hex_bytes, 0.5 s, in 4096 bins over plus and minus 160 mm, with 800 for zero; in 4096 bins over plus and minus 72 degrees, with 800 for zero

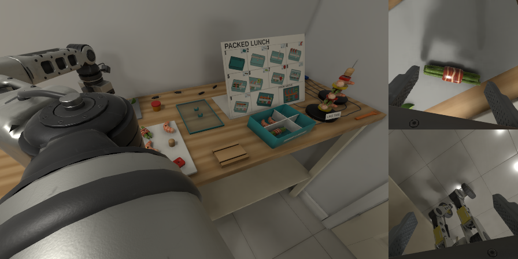R 391 149 -175, 0 100 0, 1 0 -100, 110. L -356 366 519, 0 100 0, 92 0 -38, 95. Base. Head 59 43. Camera 418, 0 68 74, 100 0 0

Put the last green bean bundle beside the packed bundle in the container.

8008008008008008000007E47F68FA8018017F70EB800800800800800
